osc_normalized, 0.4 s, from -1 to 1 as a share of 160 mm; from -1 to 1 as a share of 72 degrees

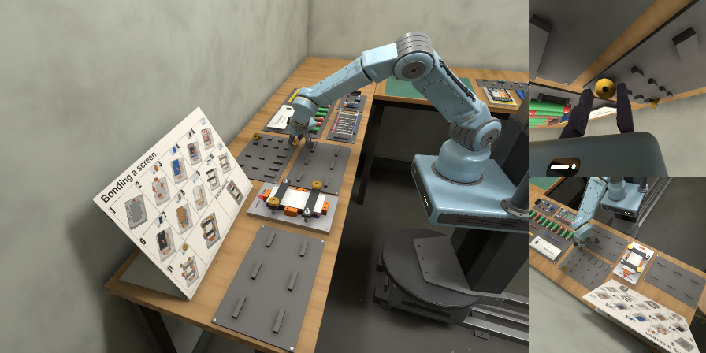R 667 -1 28, 27 -28 -92, 70 72 -2, 36. Base. Camera 582 1012 619, 15 -79 -60, -99 -17 -3

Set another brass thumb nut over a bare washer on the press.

[0.010, -0.013, -0.041, 0.000, 0.000, 0.000, 0.01, 0.000, 0.000, 0.000]
